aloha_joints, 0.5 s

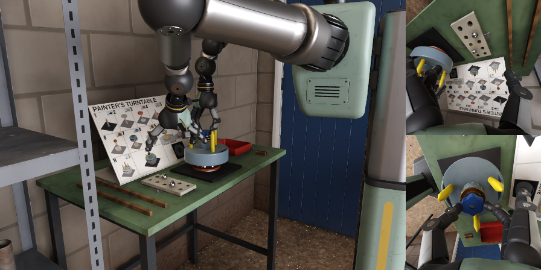R joints 125 13 -133 111 -47 20 -160, 481 -77 160, 0 0 -100, 96 -29 0, 38, tips 0 -30 145, 23 84 143, 0 26 147, -23 78 145. L joints 113 63 -121 133 -45 -11 23, 483 171 169, 36 -38 -85, 67 74 -4, 122, tips 0 71 145, 23 -102 129, 0 -69 147, -23 -102 129. Torso joints 759. Base. Camera -15 979 425, 42 -87 -24, -90 -43 -1
[1.964, 1.094, -2.117, 2.317, -0.786, -0.192, 0.397, 0.97, 0.000, 0.071, 0.145, 0.023, -0.102, 0.129, 0.000, -0.069, 0.147, -0.023, -0.102, 0.129, 2.185, 0.228, -2.318, 1.945, -0.824, 0.356, -2.790, 0.30, 0.000, -0.030, 0.145, 0.023, 0.084, 0.143, 0.000, 0.026, 0.147, -0.023, 0.078, 0.145, 0.759, 0.000, 0.000, 0.000]

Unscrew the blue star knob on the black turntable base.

[1.964, 1.094, -2.117, 2.317, -0.786, -0.192, 0.397, 0.97, 0.000, 0.071, 0.145, 0.023, -0.102, 0.129, 0.000, -0.069, 0.147, -0.023, -0.102, 0.129, 2.130, 0.292, -2.207, 1.938, -0.956, 0.340, -2.082, 0.39, 0.000, -0.035, 0.145, 0.023, 0.096, 0.135, 0.000, 0.033, 0.147, -0.023, 0.095, 0.135, 0.759, 0.000, 0.000, 0.000]
